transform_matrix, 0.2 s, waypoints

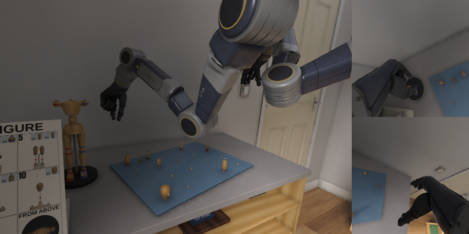R 507 -64 369, 0 0 -100, 100 0 0, 96, tips 15 -12 123, 21 106 124, 4 106 125, -13 107 122, -28 104 102. L 496 495 221, -14 5 -99, -79 -61 8, 10, tips 15 -29 124, 16 -64 125, 6 -44 73, -10 -40 66, -21 -39 59. Base. Camera -250 414 394, 95 -20 -22, -19 -98 4
right matrix: 0.000 1.000 -0.002 0.507 1.000 0.000 -0.002 -0.064 -0.002 -0.002 -1.000 0.369; gripper: 0.096; thumb: 0.015 -0.012 0.123; index: 0.021 0.106 0.124; middle: 0.004 0.106 0.125; ring: -0.013 0.107 0.122; little: -0.028 0.104 0.102
left matrix: 0.597 -0.789 -0.145 0.496 -0.792 -0.609 0.052 0.495 -0.129 0.083 -0.988 0.221; gripper: 0.010; thumb: 0.015 -0.029 0.124; index: 0.016 -0.064 0.125; middle: 0.006 -0.044 0.073; ring: -0.010 -0.040 0.066; little: -0.021 -0.039 0.059
base: 0.000 0.000 0.000

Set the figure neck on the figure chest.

right matrix: 0.000 1.000 -0.002 0.507 1.000 0.000 -0.001 -0.064 -0.001 -0.002 -1.000 0.369
left matrix: 0.703 -0.698 -0.135 0.509 -0.698 -0.714 0.051 0.460 -0.132 0.059 -0.990 0.183; gripper: 0.006; thumb: 0.015 -0.027 0.125; index: 0.015 -0.067 0.126; middle: 0.006 -0.044 0.074; ring: -0.010 -0.040 0.067; little: -0.020 -0.039 0.059
